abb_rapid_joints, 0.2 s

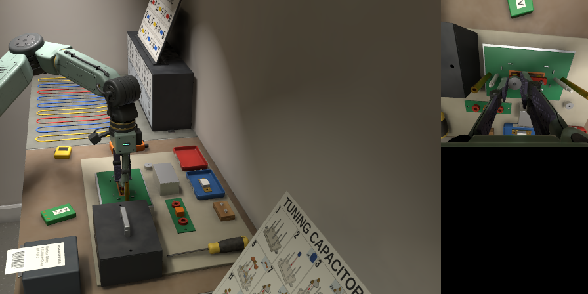R joints -66 108 82 124 -110 -87 -63, 609 5 98, 0 0 -100, -7 100 0, 23. Torso joints 619. Base. Camera 473 -1078 750, 31 84 -45, 95 -31 7
MoveAbsJ [-66.0,108.1,81.5,124.4,-109.7,-86.7,-63.3], vmax, fine, tool0;
g_MoveTo 22.6;
Set_torso [618.6];
Set_base [0.0,0.0,0.0];

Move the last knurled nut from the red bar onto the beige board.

MoveAbsJ [-66.1,108.4,81.2,124.2,-110.1,-86.9,-64.1], vmax, fine, tool0;
g_MoveTo 12.9;
Set_base [0.1,-0.1,0.0];
